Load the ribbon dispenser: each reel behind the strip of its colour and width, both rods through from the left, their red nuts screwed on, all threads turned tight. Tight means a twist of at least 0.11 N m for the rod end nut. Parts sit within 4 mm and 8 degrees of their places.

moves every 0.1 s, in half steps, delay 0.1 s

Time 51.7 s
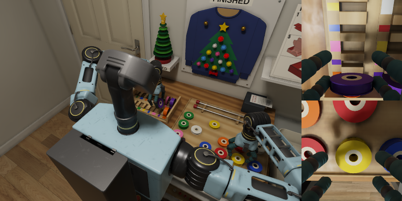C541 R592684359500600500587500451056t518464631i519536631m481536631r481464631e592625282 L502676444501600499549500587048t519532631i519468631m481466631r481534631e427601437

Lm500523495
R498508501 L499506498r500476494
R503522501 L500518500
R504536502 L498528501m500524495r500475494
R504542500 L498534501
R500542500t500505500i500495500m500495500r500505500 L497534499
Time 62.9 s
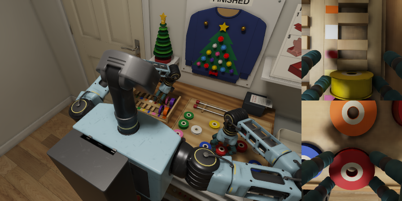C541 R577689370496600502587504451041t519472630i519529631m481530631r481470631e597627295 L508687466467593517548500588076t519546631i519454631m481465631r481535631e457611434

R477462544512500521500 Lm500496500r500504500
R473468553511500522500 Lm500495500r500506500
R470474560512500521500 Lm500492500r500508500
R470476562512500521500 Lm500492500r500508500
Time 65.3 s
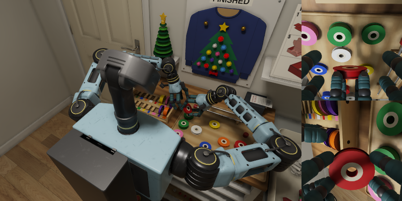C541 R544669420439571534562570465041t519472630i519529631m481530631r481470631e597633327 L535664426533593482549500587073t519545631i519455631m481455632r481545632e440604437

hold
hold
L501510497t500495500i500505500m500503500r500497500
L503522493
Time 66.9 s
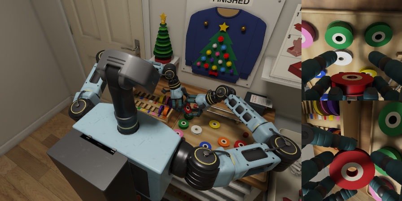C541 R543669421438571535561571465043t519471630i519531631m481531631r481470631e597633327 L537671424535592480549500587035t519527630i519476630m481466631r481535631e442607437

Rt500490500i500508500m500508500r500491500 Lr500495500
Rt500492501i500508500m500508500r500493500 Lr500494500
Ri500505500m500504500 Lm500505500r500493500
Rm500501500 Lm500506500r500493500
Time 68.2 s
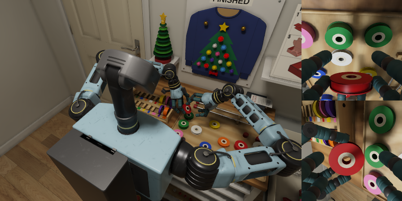C541 R553664415445574538563567461066t518459631i519541631m481541631r481460631e599630318 L536671425534592481549500587047t519532631i519468631m481465631r481535632e442606438

R588508445491532468500 L441498572508500514500m500512498
R590512444491532466500 L429498589510500517500r500488498
R590512444491534466500 L421498598511500519500m500513498
R590512444490534464500 L415498604512500521500r500487498
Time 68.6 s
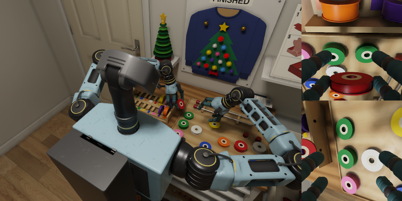C541 R567666407464583542565555448066t518459631i519541631m481541631r481460631e599627309 L528671435527595485549500587047t519532631i519468631m481465631r481535631e437606438

R592510443488534465500 L413500605512500521500m500514498
R592510443490534467500 L415498607512500521500r500486498
R592510443491534466500 L416500606512500521500m500515498
R592512443491534466500 L418504600512500521500m500515497r500485497
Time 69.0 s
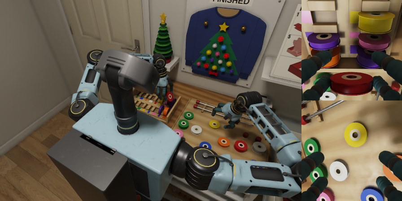C541 R585668397492591541562537431066t518459631i519541631m481541631r481460631e597625297 L512671455515598491549500587047t519532631i519468631m481465631r481535631e430607439

R590512444490534464500 L423510590512500521500m500516497
R591514446490534464500 L436522568511500519500r500484497e500502500
R591514446490534464500 L450530546509500515500
R591514446491534466500 L470524525m500517497r500483497
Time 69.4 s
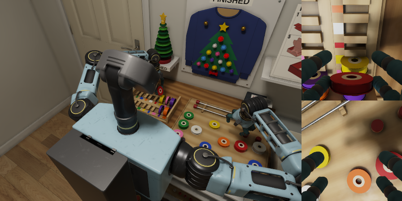C541 R600670388515592536554523419066t518459631i519541631m481541631r481460631e596625292 L501673469505600497549500587047t519532631i519468631m481466631r481534631e429607439

R588516445490534467500
R581526449490532467500 Lm500518497
R574536456490532467500 Lr500482497
R558542465492528470500 Lm500519496r500482496
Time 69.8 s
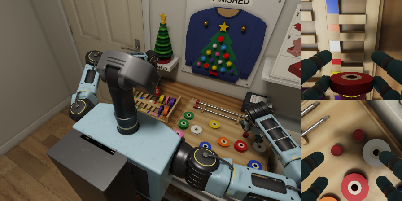C541 R615673379539588526540509409066t518459631i519541631m481541631r481460631e595626288 L498676472501600499549500587047t519532631i519468631m481466631r481534631e429607439

R541542475495522475500 Lr500481496
R523530484
R509516492498506492500 Lm500520496
Lr500480496
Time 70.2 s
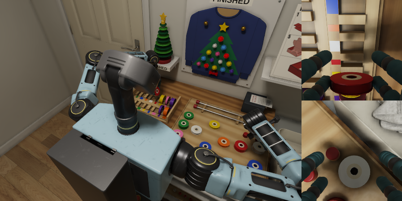C541 R624680374554582517528501404066t518459631i519541631m481541631r481460631e595627289 L498676472501600499549500587047t519532631i519468631m481466631r481534631e429607439

Lm500521496
Lr500479496
hold
R503506501 L497506499m500522495
R511522503 L497518499499498498500r500478495
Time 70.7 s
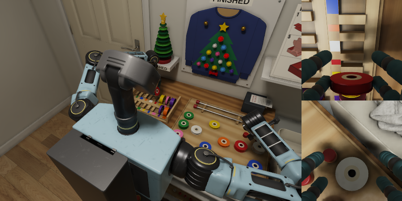C541 R625681374555582515527500404066t518459631i519541631m481541631r481460631e595627289 L498676472501600499549500587047t519532631i519468631m481466631r481534631e429607439

R515536505e505502513 L497528499
R515544505e507502516 L498534501m500523495r500477495
R508544502t500505500i500495500m500495500r500505500 L498532501499498498500
R504542500 L497528499m500524495
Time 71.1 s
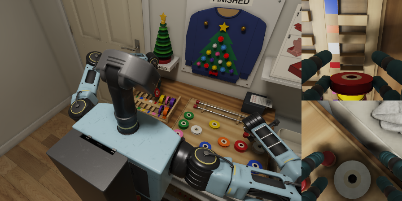C541 R627686375555582515527500404066t518459631i519541631m481541631r481460631e595628291 L498680472502600499548500588047t519532631i519468631m481466631r481534631e429609440

R499532498t500505500i500495500m500495500r500505500 L497520499499500498500r500476495
R497520499t500505500i500495500m500495500r500505500 L497512499m500524494
Rt500501500i500498500m500498500r500502500 L496508500r500475494
Rt500505499i500491499m500490499r500510499 L492506502m500525494
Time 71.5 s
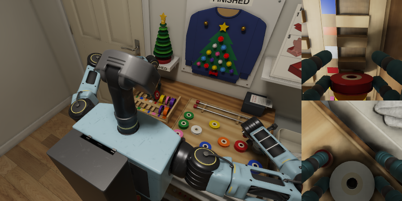C541 R628692375555582516527500404053t518465631i519535631m481536631r481464631e596629292 L498684472503600498548501588047t519532631i519468631m481466631r481534631e429611440

Rt500510498i500483497m500482497r500518497 L492504502503500505500
R499498498t500514497i500478495m500476495r500524495 L497504499507500512500r500474494
Rt500498501i500504501m500497500r500503500 L508504493514500524500m500526494
Rm500497500 L516506488521500536500
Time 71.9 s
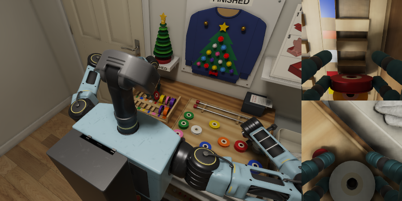C541 R628692375555582516527500404030t518475629i519521629m481535631r481466631e596629292 L497685473500600499548500588047t519532631i519468631m481466631r481534631e430611440

R499488498m500496500r500503500 L521506485524500544500t500513500i500488500m500514498r500486498
R499472498m500495500r500505500 L521508485525500546500t500515500i500485500m500509499r500491499
R496452498m500494500 L517510490521500536500m500507500r500493500
R489438493m500493500r500506500 L508506493513500522500m500505500r500495500
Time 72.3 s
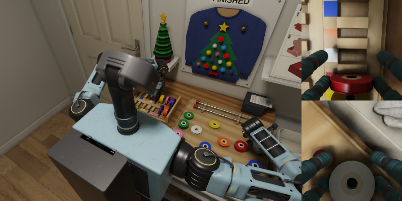C541 R628691375555582516527500404047t518468631i519531631m481535631r481465631e596628291 L500686471478597511548501588065t519541632i519460631m481465631r481535631e444610438

R477446486r500507500 L501502497m500503500r500497500
R469474474m500492499 Lt500501500m500501500r500499500
R469506474r500508499 Lm500498500r500501500
R480532482m500491499r500509499 Lm500496500r500503500
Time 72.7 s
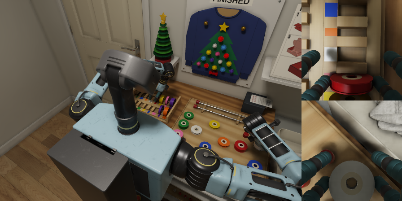C541 R625683373555582516527500404048t518468631i519532631m481535632r481465632e595627288 L501687471468593517548500588077t519547631i519454631m481465632r481536632e450610436

R488540491t500487500i500513500m500505500r500495500 Lm500494500r500505500
R495536496m500508500r500493500 Lm500492500r500508500
R496530498i500511500m500509500r500492500 L497488499m500492500r500508500
R497524499r500493500 L496466498m500494499r500507499
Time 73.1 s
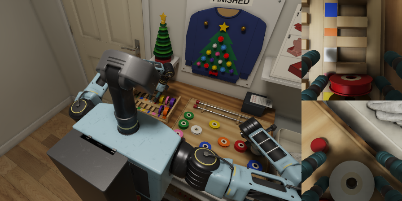C541 R623689370555582516527500404068t518457631i519542631m481539632r481460632e594628287 L501687471468593517548501588077t519547631i519454631m481458632r481542632e450610436

R497516499 L498440497499500494500
R497508499m500502500 L501420495494500485500
R497490499t500504500i500495500m500496500r500503500 L517418481488500477500r500501500
R496470500m500496500r500508500 L540430458482500469500
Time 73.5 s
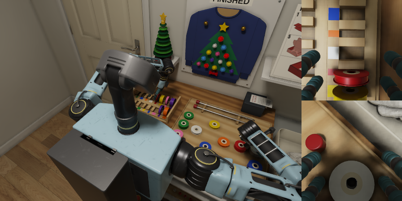C541 R623692370555582515527500404073t518455631i519545631m481544632r481455632e594628287 L501679470471594516548500588077t519547631i519454631m481453631r481547631e447606436

R495458499499502503500t500504500r500503500 L563448434479502464500t500498500i500504500m500504500r500495500e489482497
R493460497499504510500t500505500i500495500m500496500r500504500 L582464419478502462500t500494500i500510500m500510500r500489500
R493470497497506518500t500505500i500496500m500496500r500504500 L590476409478500462500t500498500i500503500m500504500r500497500
R496480498494508529500t501500500i500499500m500500499r500500499 L594482404478500462500i500498500m500498500r500502500
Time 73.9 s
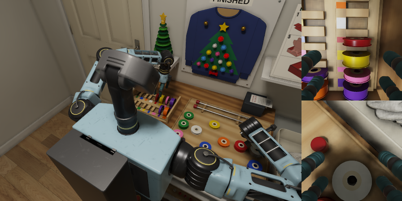C541 R622687370554583515526500404063t518460631i519539631m481540632r481460632e594627287 L511669461490599506549500587072t519545631i519457631m481457631r481543631e444602436

R496488500492510537500t500505499i500492499m500493499r500508499 L594484404476500460500t500502500
R496490500491510540500t500501500i500499500m500500499r500500499 L594484404478500459500
R496490500492512542500t500507499i500490499m500490499r500510499 L592486408479500461500
R495492499492512542500t500499500i500502500m500501500r500499500 L587486411480500463500
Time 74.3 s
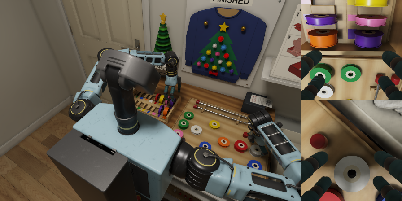C541 R622685370538592509521501402054t518464631i519534631m481536631r481465631e595626289 L528666445512599493549500587073t519545631i519456631m481456631r481544631e446604436

R495492499492512542500t500499500 L575488423481500467500
R495494499493512539500 L561490438485500474500
R495494499494510536500m500502500 L540494458489500481500
R495496499496508528500 L521496476
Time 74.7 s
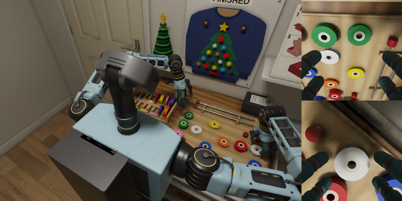C541 R621684370512599502513501401055t518464631i519535631m481536631r481465631e597627294 L543664431531594483549500587073t519545631i519455631m481455631r481545631e449607436

R495496499498506520500 L507498489
hold
hold
R497498499498500501500
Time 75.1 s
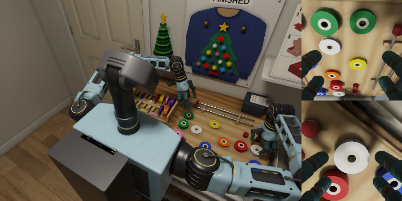C541 R620684369501600500510500400055t518464631i519536631m481536631r481464631e597627296 L545664429534592481549500587073t519545631i519455631m481455631r481545631e449607436

hold
hold
hold
hold
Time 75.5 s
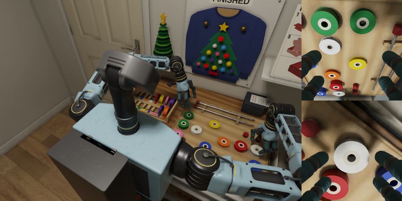C541 R620684369500600500510500400055t518464631i519536631m481536631r481464631e597627296 L545664429534592481549500587073t519545631i519455631m481455631r481545631e449607436

hold
hold
L496500500
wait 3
R498516501
R498532501
R498542501
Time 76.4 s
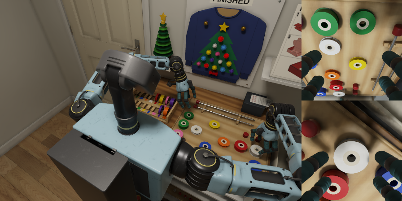C541 R620684369500600500510500400055t518464631i519536631m481536631r481464631e597627296 L544664429534592481549500587073t519545631i519455631m481455631r481545631e449607436

R500542500t500505500i500495500m500495500r500505500
R499540498
R497536499t500505500i500495500m500495500r500505500
R497526499t500504500i500495500m500495500r500505500
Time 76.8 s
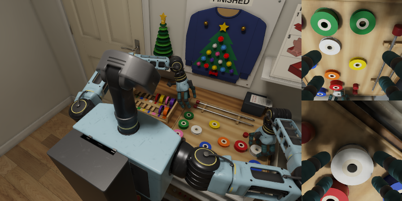C541 R620692370500600500510500400049t518468631i519533631m481533631r481467631e597628297 L545664429534592481549500587073t519545631i519455631m481455631r481545631e449607436

Rt500502500i500497500m500497500r500503500
Rt500507499i500489498m500489498r500511498
Rt500512497i500480495m500480495r500520495
Rt500515496i500477493m500477493r500523493
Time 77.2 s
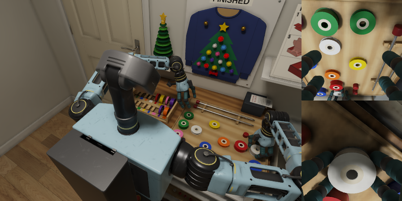C541 R620695370500600500510500400042t519471631i519529631m481530631r481471631e597629297 L544664429534592481549500587073t519545631i519455631m481455631r481545631e449607436

R497496499i500478494m500478494
R497478499t500512497i500480494m500480494r500521494
R494458501503496501500i500481495m500481495r500520495
R481438511510488506500t500511497r500519495
R466430525519476512500i500482495m500482495r500518495
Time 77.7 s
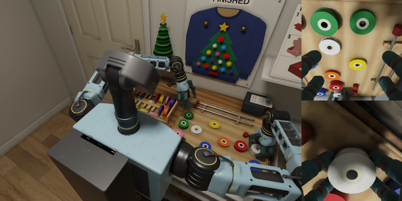C541 R620692370500600500510500401041t519472630i519529631m481529630r481471631e597628297 L545664429534592481549500587073t519545631i519455631m481455631r481545631e449607436

R442440546524468516500e501486502
R422454565526464517500e505490513
R409466577527464519500e506494526
R404474581527464519500i500481495m500481495r500519495
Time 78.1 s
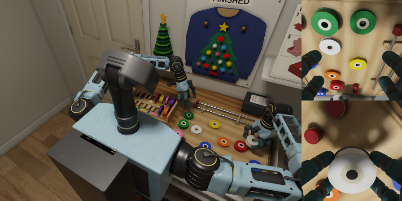C541 R612682377492599511526513404041t519472630i519529631m481529630r481471631e597626296 L544664429534592481549500587073t519545631i519455631m481455631r481545631e449607436

R400474583528464520500
R400476583528464520500
R398476584530464519500
R399476585529462518500
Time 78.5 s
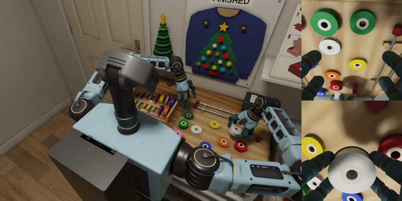C541 R596678391477595523542531415040t519472630i519529631m481529630r481471631e598627302 L544664429534592481549500587073t519545631i519455631m481455631r481545631e449607436

R399478585529462518500
R398478584527464519500
R398478584528464520500e498512571
R397478582528464520500
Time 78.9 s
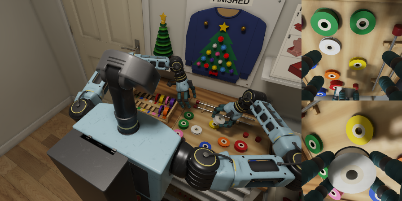C541 R579674406462587531555549432040t519472630i519529631m481529630r481471631e599629312 L544664429534592481549500587073t519545631i519455631m481455631r481545631e449607436

R396482576529464518500
R398484568526468517500
R412488555523472514500
R430490542519478512500
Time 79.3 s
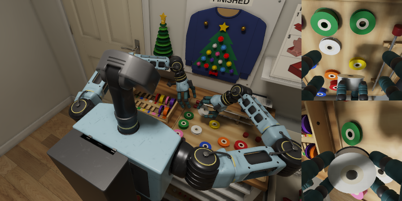C541 R562671419446577534561564453040t519472630i519529631m481529630r481471631e598631324 L544664429534592481549500587073t519545631i519455631m481455631r481545631e449607436

R456496524
R476498510508494505500
hold
hold
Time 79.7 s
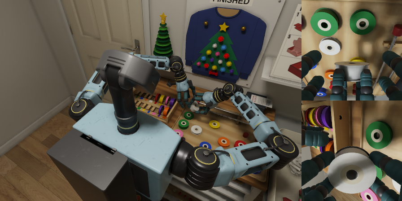C541 R553669424439571535562570465040t519472630i519529631m481529630r481471631e596634329 L544664429534592481549500587073t519545631i519455631m481455631r481545631e449607436

hold
hold
L501510497t500496500i500505500m500505500r500495500
L503520493
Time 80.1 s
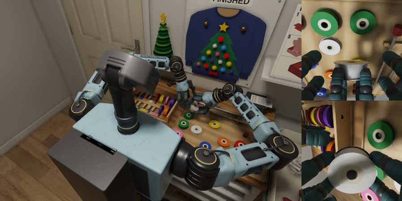C541 R552670424438570535561571466040t519472630i519529631m481529630r481471631e596634329 L544664429534592481549500587073t519545631i519455631m481455631r481545631e449607436

L507526491t500500499i500501500m500501500r500499500
L507528491t500496500i500506500m500506500r500494500
L506526494t500495500i500505500m500505500r500495500
Rt499511498i501481495m501481495r501519495 L506524494m500505500
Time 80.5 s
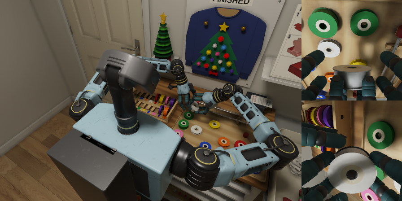C541 R553670424438570535561571466040t519472630i519529631m481529630r481471631e596634329 L546668428534592481549500587064t519541631i519460631m481460631r481540631e451609436

R497498499i501481495m501481495r501519495 Lt500495500i500505500m500505500r500495500
Ri501481495m501481495r501519495 Lt500495500i500505500m500505500r500495500
L499502498t500499500i500501500m500501500r500499500
Rt500508499i501486497m501486497r501515497 Lt500498499i500505499m500506499r500494499
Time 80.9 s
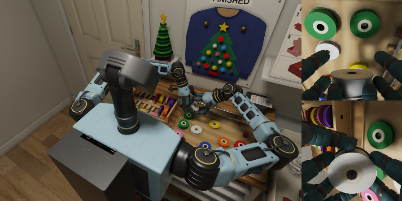C541 R553670424438570535561571465041t519472630i519529631m481529630r481471631e596634329 L547671427534592481549500587052t519534631i519466631m481464631r481536631e452610436

Rt500503499i500495499m500495499r500505499 Lt500495499i500509498m500511498r500488498
Rt500499500i500501500m500501500r500499500 Lt500492499i500512498m500514498r500485498
Rt500497500i500503500m500503500r500497500 Lt500494499r500486498
Rt500495500i500504500m500504500r500495500 Lt500502501i500495501m500503500r500497500
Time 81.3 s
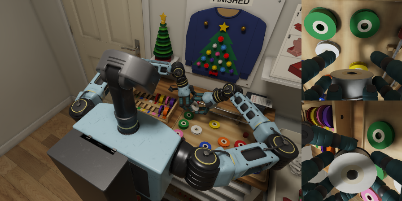C541 R553670424438570535561571466044t519471630i519531631m481531631r481470631e596634329 L547671427534592481549500587038t519529630i519475630m481465631r481535631e452610436

Rt500490500i500509500m500509500r500490500 Lr500496500
Rt500492500i500509500m500509500r500492500 Lm500504500r500495500
Ri500506500m500505500r500495500 Lm500505500r500494500
Ri500501500m500501500 Lm500506500r500493500
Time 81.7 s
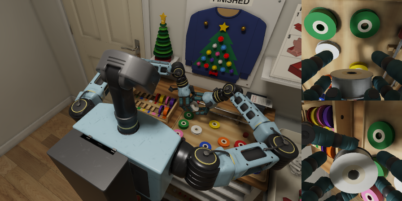C541 R552669425438570535561571466061t519462631i519539631m481539631r481462631e596634329 L547671427534592481549500587046t519532631i519469631m481464631r481536631e452610436

Lm500507500r500493500
R501496497t500501500r500501500 Lr500492500
R509486492t500505500i500493500m500493500r500507500 Lm500508500
R521474485499500498500t500503500i500497500m500496500r500502500 Lm500509499r500491499
R531472474497500495500t500506500i500491499m500490499r500509499
R538478466494498490500t500500501i500501500m500500501r500499500 L496498500501500502500m500510499r500490499
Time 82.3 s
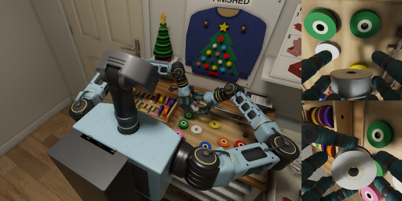C541 R555667423439571535562571465055t519464631i519536631m481536631r481465631e597633327 L547671427534592481549500587047t519532631i519468631m481465632r481535632e452610436

R541494452490498480500i500501500m500501500 L483498510502500503500m500511499
R545510438485496471500t500498500 L469498523504500507500r500489498e489488502
R549522426481496465500m500502500 L448496542507500512500m500512498
R553526422478496459500 L433496559509500515500r500488498
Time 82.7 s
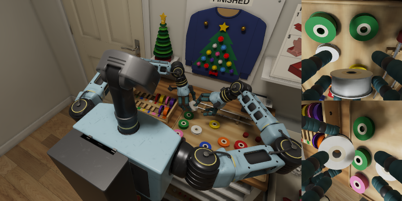C541 R563667415447579530570561462055t519464631i519535631m481535631r481465631e598629321 L544671430531593482549500587047t519532631i519468631m481465632r481535632e450609436

R556528418477494458500 L416496573512500521500m500513498
R556530418477494458500 L405496582513500522500r500487498
R554532419477494458500 L399496585514500524500m500514498
R552534420479494457500 L398496586514500527500m500514497r500486497
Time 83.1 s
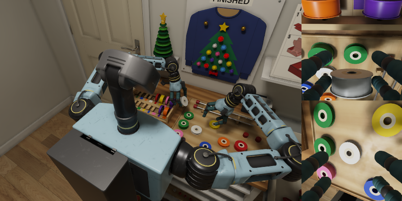C541 R573672401467593518583538458055t519464631i519536631m481536631r481464631e599627314 L530671442521597489549500587047t519532631i519468631m481465632r481535632e442606438

R549540426479494457500 L398494586514500527500m500515497
R545546434478496459500 L396496587514500527500
R535548449481496465500 L397496589515500526500m500515497r500485497
R526544461485496471500 L397498589515500526500m500516497r500484497
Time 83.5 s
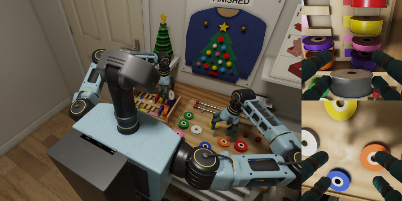C541 R582679388490599506590512458055t519464631i519536631m481536631r481464631e599627309 L513670457506600496549500587047t519532631i519468631m481466631r481535631e435605438

R514530477491498482500 L403502583515500526500e480490498
Re500496504 L409508575514500524500m500517497r500483497
R500504496498500497500 L427518557512500521500
L445528540510500517500r500482496
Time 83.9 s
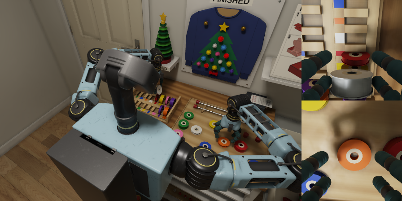C541 R585684385499600501591501459055t519464631i519536631m481536631r481464631e599627309 L498671470494600503549500587047t519532631i519468631m481466631r481535631e432604438

L468524521m500518496
Lr500481496
L494504501m500519496
Lr500481496
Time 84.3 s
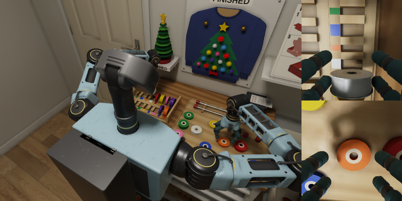C541 R585685385500600500591500459055t519464631i519536631m481536631r481464631e599627309 L492675475487599507549500587047t519532631i519468631m481466631r481535631e431605438

Lm500520496r500480496
hold
R501508497 L499506498r500479496
R503524498 L499518498m500521496
